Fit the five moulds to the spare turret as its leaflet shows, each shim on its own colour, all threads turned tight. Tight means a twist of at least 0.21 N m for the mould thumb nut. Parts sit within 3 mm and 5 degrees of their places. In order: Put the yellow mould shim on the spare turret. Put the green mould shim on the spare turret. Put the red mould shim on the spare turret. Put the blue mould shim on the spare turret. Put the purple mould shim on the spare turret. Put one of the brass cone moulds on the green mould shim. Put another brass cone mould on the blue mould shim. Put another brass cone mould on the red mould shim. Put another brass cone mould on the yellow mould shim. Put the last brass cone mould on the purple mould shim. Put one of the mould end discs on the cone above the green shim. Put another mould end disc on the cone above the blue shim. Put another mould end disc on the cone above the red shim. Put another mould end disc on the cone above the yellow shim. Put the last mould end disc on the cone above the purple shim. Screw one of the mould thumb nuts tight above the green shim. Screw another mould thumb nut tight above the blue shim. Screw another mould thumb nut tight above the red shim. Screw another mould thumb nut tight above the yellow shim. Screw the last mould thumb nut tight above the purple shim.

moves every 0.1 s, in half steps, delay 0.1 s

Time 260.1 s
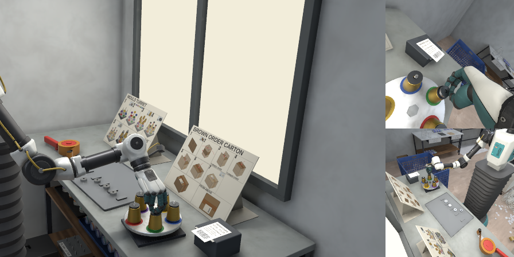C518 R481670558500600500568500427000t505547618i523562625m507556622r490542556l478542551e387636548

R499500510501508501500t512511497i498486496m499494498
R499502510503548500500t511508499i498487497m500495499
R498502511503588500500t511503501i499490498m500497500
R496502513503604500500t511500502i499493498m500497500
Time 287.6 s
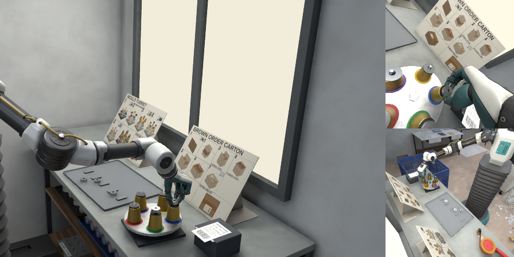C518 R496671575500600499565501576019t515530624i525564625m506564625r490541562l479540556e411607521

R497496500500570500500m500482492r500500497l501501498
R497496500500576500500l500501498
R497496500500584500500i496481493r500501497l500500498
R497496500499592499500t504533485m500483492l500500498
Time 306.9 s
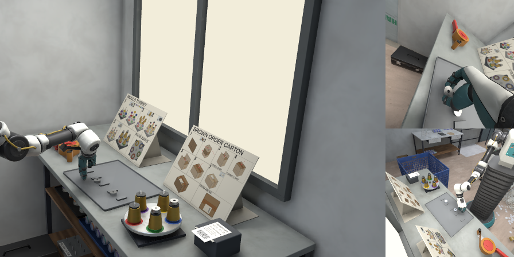C518 R393693664500600500466500594022t515527624i523564625m507565625r490540560l479540554e349635586

R530416457500514500500r500501498l500500498
R543418437500516500500
R555430421499518501500
R559442416499518501500r499501499l500501499
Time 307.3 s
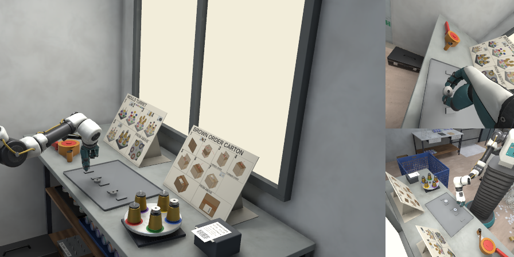C518 R399680656500600500474500597022t515527624i523564625m506565625r491541558l479540552e351637578

R563454412500518500500
R565462410500516500500
R567468407500516500500r500501499l500501499
R569470406500518500500
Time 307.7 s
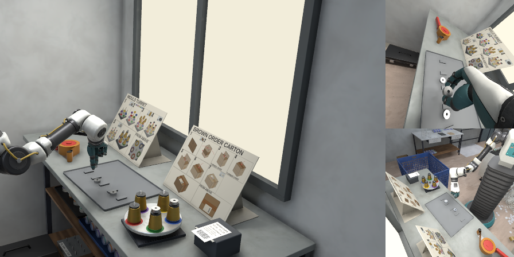C518 R411670639500600500486500599022t515527624i523564625m506565625r490541557l478541551e362636561

R567474404500518500500
R567478404500518500500
R568482403500518500500
R567484404500518500500
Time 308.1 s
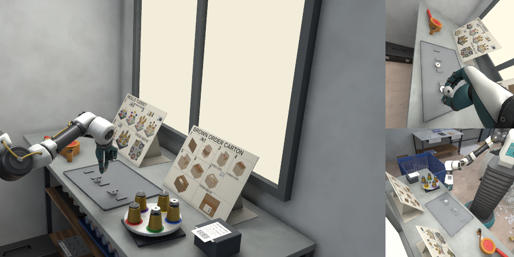C518 R425666620500600500498500600022t515527624i523564625m506565625r490542556l478542551e373629540

R568486403500518500500
R570488404500518500500
R569490406500518500500
R569490406499518499500
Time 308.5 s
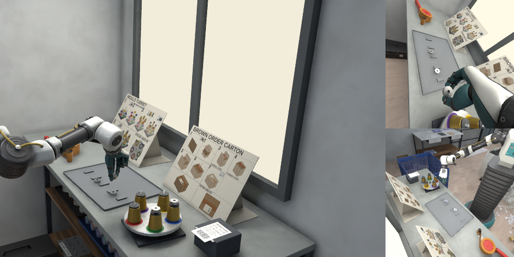C518 R438664601500600500510500600022t515527624i523564625m506565625r490542556l478542551e380615522

R567492404499516499500
R570492404499516499500
R567494407500518500500
R562496413500516500500
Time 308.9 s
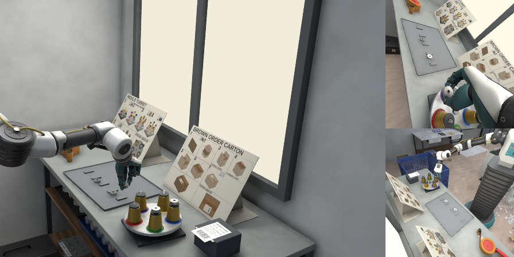C518 R452663582500600500521500598022t515527624i523564625m506565625r490542556l478542551e385601513

R545496435500512500500
R522496466
R502496491
hold
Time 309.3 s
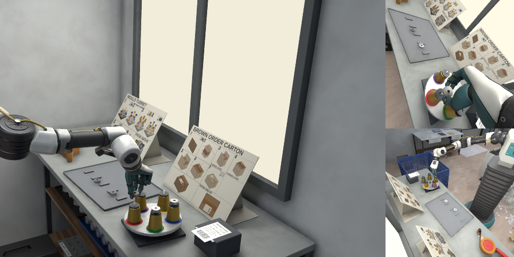C518 R462663569500600500529500596022t515527624i523564625m506565625r490542556l478542551e386596512

hold
hold
hold
R497510503
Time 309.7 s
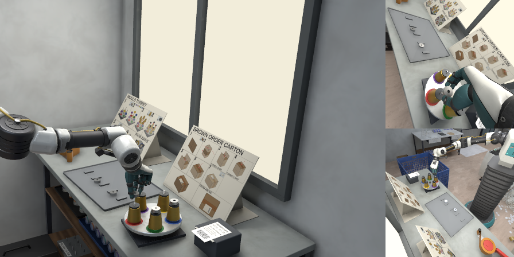C518 R462663569500600500529500596022t515527624i523564625m506565625r490542556l478542551e386596512

R496522504
R496524504
R496514502t499513496r500501500
R497510500
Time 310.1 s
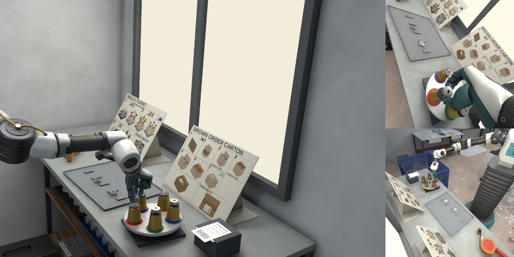C518 R462667569500600500529500596022t515527624i523564625m506565625r490542556l478542551e386600514

R496510499
R497510500
R497506500500504500500
R497502500499524499500
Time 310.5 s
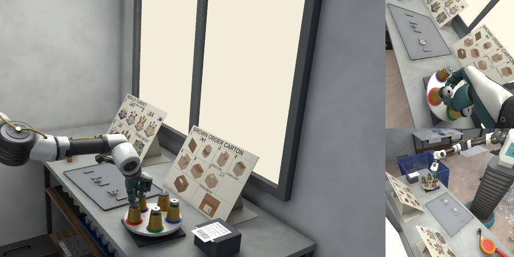C518 R462669569500600500529500596022t514527624i523564625m506565625r490543556l478542551e385602515

R499498499499546499500
R499496499499560499500
R499496499500562500500
R497498500500562500500
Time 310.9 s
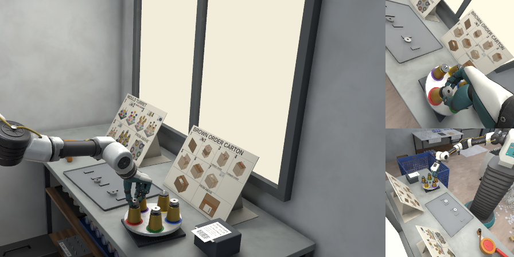C518 R462670569500600499557501582022t514527624i523564625m506565625r490543556l478542551e383600510

R497498500500562500500
R497496500500562500500
R497496500501556499500t502513497
R497496500501536499500t502511498
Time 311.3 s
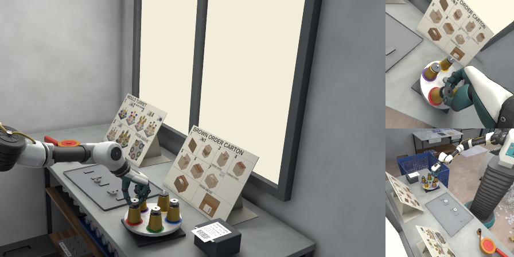C518 R462670569499600500585500553022t514528624i523564625m506565625r490543556l478542551e380603507

Rt502508498i500495499m500495498
hold
Rt502509498m500494498
Rm500495498
R506496503t500504499i499498499m500498499
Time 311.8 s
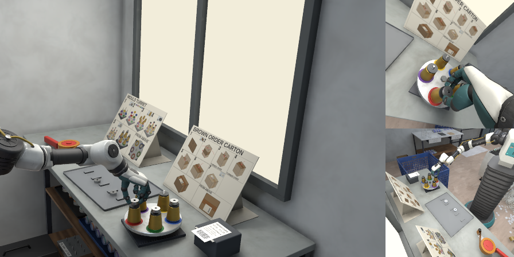C518 R462670569500600501590500543022t515527624i524564625m506565625r490543556l478542551e378606507

R515496508t500499500i500501500m500501500
R515496519t500498500i500503500m500503500
R509498529t500499499i500506500m500506500
R510498533t500502499i500505500m500505500
